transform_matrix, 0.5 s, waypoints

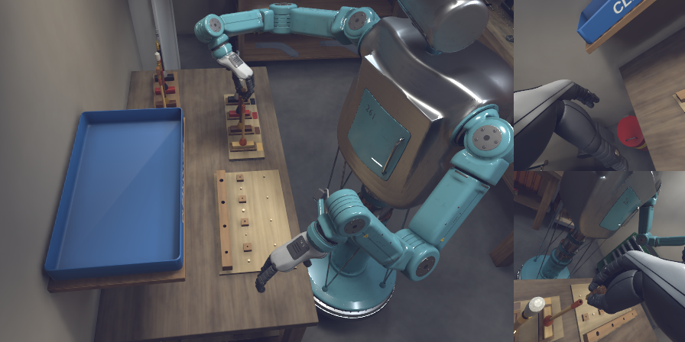R 364 -364 271, -4 6 -100, -44 89 8, 4, tips 15 38 124, 24 56 125, 6 58 125. L 537 247 292, 0 0 -100, -100 0 0, 96, tips 15 12 123, 21 -106 124, 4 -106 125. Base. Camera 782 552 1104, -30 -56 -77, -90 43 4
right matrix: -0.897 -0.441 -0.040 0.364 -0.442 0.894 0.064 -0.364 0.007 0.075 -0.997 0.271; gripper: 0.004; thumb: 0.015 0.038 0.124; index: 0.024 0.056 0.125; middle: 0.006 0.058 0.125
left matrix: 0.000 -1.000 -0.003 0.537 -1.000 0.000 0.002 0.247 -0.002 0.003 -1.000 0.292; gripper: 0.096; thumb: 0.015 0.012 0.123; index: 0.021 -0.106 0.124; middle: 0.004 -0.106 0.125
base: 0.000 0.000 0.000

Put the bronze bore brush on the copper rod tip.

right matrix: -0.897 -0.440 -0.040 0.364 -0.442 0.894 0.073 -0.364 0.004 0.083 -0.997 0.254; gripper: 0.000; thumb: 0.016 0.052 0.120; index: 0.023 0.050 0.123; middle: 0.006 0.051 0.122
